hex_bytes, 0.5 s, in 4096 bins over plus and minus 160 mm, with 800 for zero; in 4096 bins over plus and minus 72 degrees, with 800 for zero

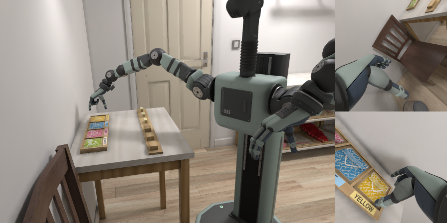R -412 395 1308, 1 100 -3, -98 0 -22, 52, tips 13 -5 104, 13 83 105, 5 37 62, -8 33 55. L 243 273 513, 1 100 1, 100 -1 4, 81, tips 13 10 103, 18 -89 104, 3 -89 105, -11 -90 102. Base. Camera 476, -1 31 95, 100 3 0

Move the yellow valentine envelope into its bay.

6084365647FB7FC8004FD8008008007F48177F7800800800800800800800800800800800800000800800800800800800800800800800800800800800800
